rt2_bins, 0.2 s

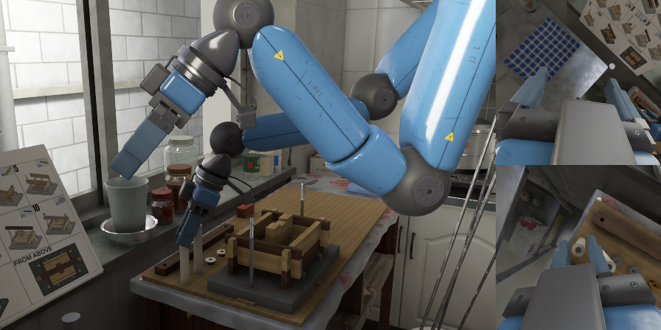R 595 171 117, 34 25 -91, 59 -81 0, 31. L 475 465 365, 55 34 -76, 53 -85 0, 94. Base. Camera 97 915 496, 42 -88 -24, -90 -43 1

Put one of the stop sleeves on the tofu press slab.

0 128 128 126 128 128 128 255 128 128 128 128 128 128 0 128 128 128
